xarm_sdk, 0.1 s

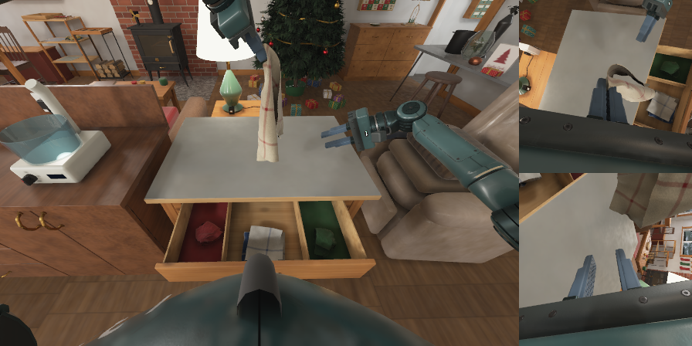R 603 -211 972, 24 82 -51, 15 49 86, 30. L 590 -4 1210, 42 -49 -76, -90 -14 -41, 2. Base. Head 0 45. Camera 111 0 1318, 71 0 -71, 0 -100 0
right.set_servo_cartesian([602.9, -211.3, 971.8, 120.7, -0.1, 163.4])
right.set_gripper_position(228)
left.set_servo_cartesian([589.5, -4.5, 1209.5, -151.6, -29.8, -96.5])
left.set_gripper_position(14)
base.move(0.0, 0.0, 0.0)
head.move(0.0, 45.1)

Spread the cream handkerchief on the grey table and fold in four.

right.set_servo_cartesian([598.7, -209.1, 973.9, 121.1, 2.1, 163.4])
right.set_gripper_position(182)
left.set_gripper_position(0)
base.move(-0.1, 0.0, 0.0)
